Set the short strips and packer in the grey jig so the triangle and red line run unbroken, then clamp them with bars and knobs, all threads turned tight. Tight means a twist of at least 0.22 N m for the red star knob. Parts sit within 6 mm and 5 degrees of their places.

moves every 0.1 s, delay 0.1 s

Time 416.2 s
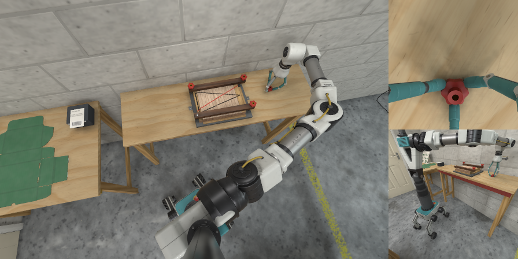C570 R614743409500600500520500402030t500482698i519512699m480513699e616657319 E466569

R499490498504500500500
R500482497509500500500t500527490i461479482
R501479495515500501500
R500484493518501502500t500529489i459478480m541474479
R499491492520502502500t500534486i455475476m546471474e519474461
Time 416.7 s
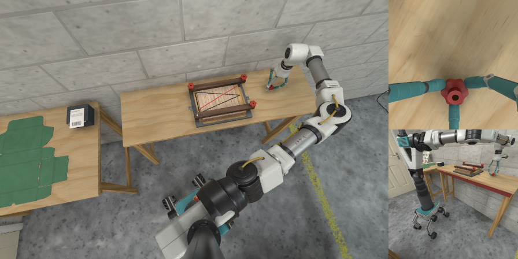C570 R615739409500599512520511403030t500482698i519512699m480513699e621648310 E466569

R498496492521503502500t500538484i450472472m551469470e517479461
R499498492522504503500t500539482i448471469m553468467
R499499492521503503500
R500500492521503503500
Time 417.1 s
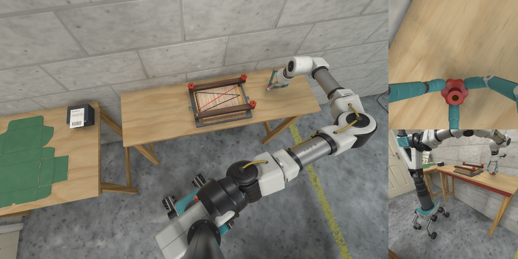C570 R614737409499594533517533407029t500482698i519512698m480513699e626641299 E466569

R499500493521503503500t500535485i451473473m548470472
R500500493522503503500t500528489i460478480m540474479
R499500493522503504500t500526491i462480482m539475480
R499500494522502504500
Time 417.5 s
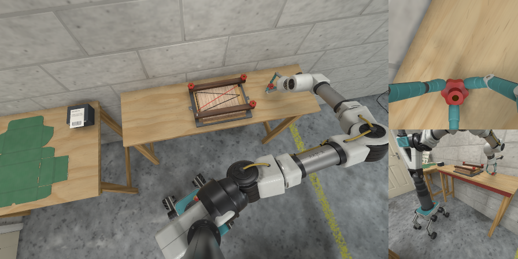C570 R615737409498581559511559420030t500482698i519512699m480513699e629636286 E466569

R496501494521501504500
R493501494519501504500
R497501495517502503500e496492508
R499501495517503503500e499503507
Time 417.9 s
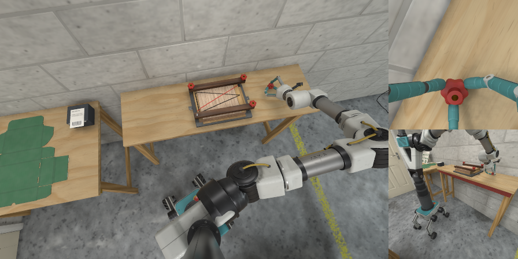C570 R614737409496566575507575435030t500482698i518512699m480512699e629632284 E466569

R501503495519503502500t500529489i459478480m543475478
R499504496520502503500t500527490i462480482m540477480
R497508497516501502500
R497508498511500502500
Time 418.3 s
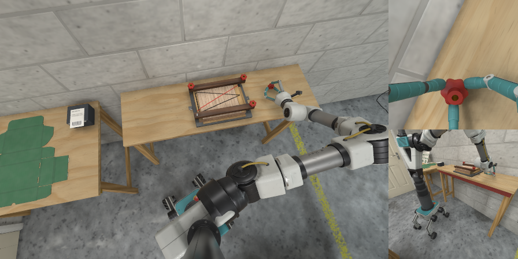C570 R615737408496546589502589454030t500482698i519512699m480512699e629635287 E466569

R499505498506500500500
hold
hold
hold
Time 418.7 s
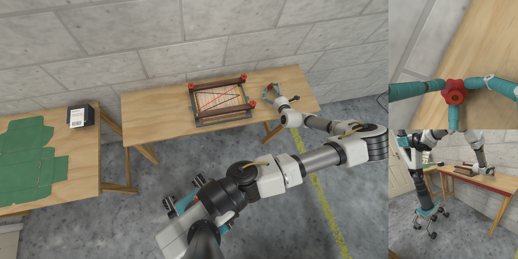C570 R614739408496539592502592461030t500482698i519512699m480512699e629638289 E466569

R499500499
R499502499
R499503499
R499504499
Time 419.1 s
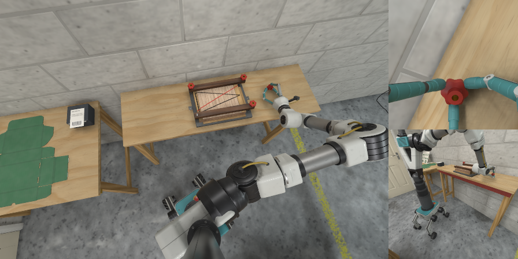C570 R614740408496539592502592461030t500482698i519512699m480512699e629638289 E466569

Rt500526491i461480482m541477479
hold
Rt500528489i459479479m543476477
Rt500533487i454476476m548473473
Rt500537484i450474471m552470468
Rt500504499i478489491m524486490
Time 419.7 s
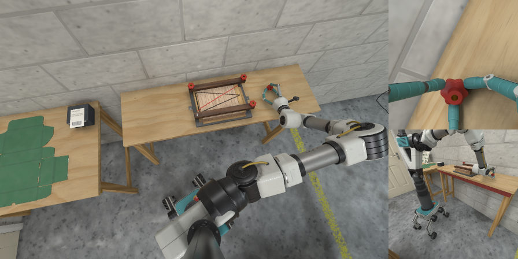C570 R615741408496539592502592461030t500481698i518512698m480512699e629639290 E466569

Rt500499500i509505500m496502500
Rt500501500i512508500m494504500
Ri514511500m494507500
Ri504503501m497504501
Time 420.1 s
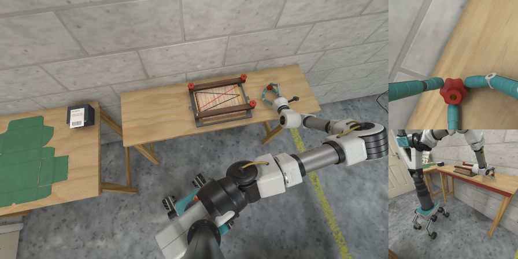C570 R614741408496539592502592461038t500478699i524515698m477513699e629639290 E466569

Ri495499501m502499500
Ri488495502m505496500
Ri485494501m506495500
Ri493496500m503498500
